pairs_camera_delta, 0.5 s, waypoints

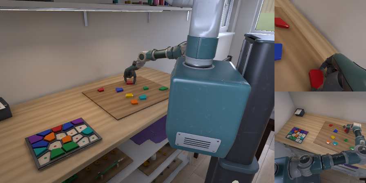R -53 -73 1282, -3 90 43, -86 -24 45, 32, tips 15 14 124, 15 78 125, 6 43 74, -10 40 66, -21 39 59. Base. Camera 503, 2 -91 -42

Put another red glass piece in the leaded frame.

position x=-13 y=-24 z=-46 rotation rx=+0.2 ry=-5.8 rz=-2.5 grip=-16 thumb thumb_x=+0 thumb_y=+11 thumb_z=-1 index index_x=+1 index_y=-12 index_z=-2 middle middle_x=+0 middle_y=+0 middle_z=-5 ring ring_x=+0 ring_y=+0 ring_z=-5 little little_x=+1 little_y=+0 little_z=-6 | base forward=+0 left=+0 turn_left=+0.0
